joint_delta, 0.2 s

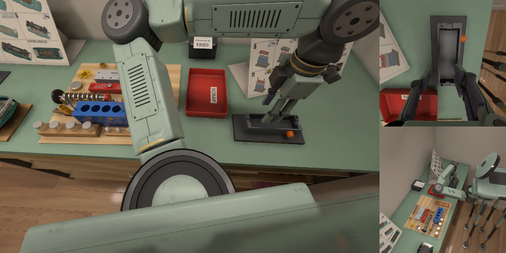R joints -15 106 66 126 62 99 -15, 435 -273 97, 0 0 -100, -98 20 0, 52. Torso joints 558. Base. Head -8 61. Camera 221 -10 449, 48 -7 -88, -15 -99 0

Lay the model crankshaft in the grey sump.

R415487477512492521567495 B500500500
